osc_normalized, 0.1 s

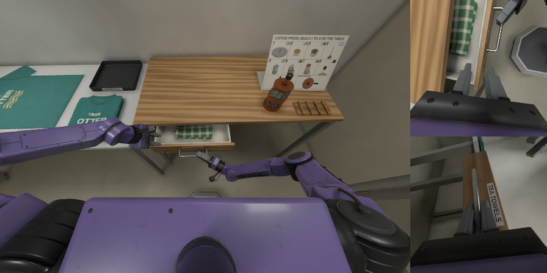R 392 34 770, 50 87 0, 0 0 100, 16. L 398 222 953, 29 -36 -88, -95 -2 -31, 31. Base. Head 0 62. Camera 114 0 1521, 47 0 -88, 0 -100 0

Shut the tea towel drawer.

[0.084, 0.003, 0.000, 0.000, 0.000, 0.000, 0.77, 0.000, 0.000, 0.000, 0.000, 0.000, 0.000, 0.35, 0.000, 0.000, 0.000, 0.000, 0.000]
